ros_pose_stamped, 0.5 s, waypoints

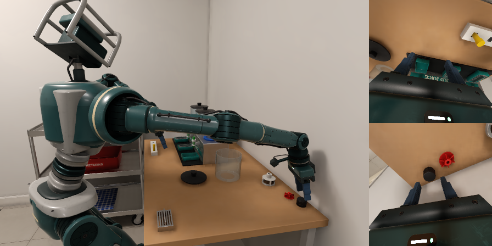R 512 -664 55, 14 -20 -97, 80 59 0, 50. L 454 19 101, 26 -22 -94, 63 78 0, 76. Base. Camera -314 -783 504, 74 63 -25, 65 -76 0
right_pose: {position: {x: 0.5117, y: -0.6643, z: 0.0549}, orientation: {x: 0.447, y: 0.886, z: -0.058, w: 0.109}}
right_gripper: {position: 0.0501}
left_pose: {position: {x: 0.4537, y: 0.0191, z: 0.1007}, orientation: {x: 0.329, y: 0.928, z: -0.059, w: 0.161}}
left_gripper: {position: 0.0761}
base: {forward: 0.0000, left: 0.0000, turn_left: 0.000}

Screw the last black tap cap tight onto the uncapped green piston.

right_pose: {position: {x: 0.5118, y: -0.6655, z: 0.0222}, orientation: {x: 0.447, y: 0.886, z: -0.058, w: 0.109}}
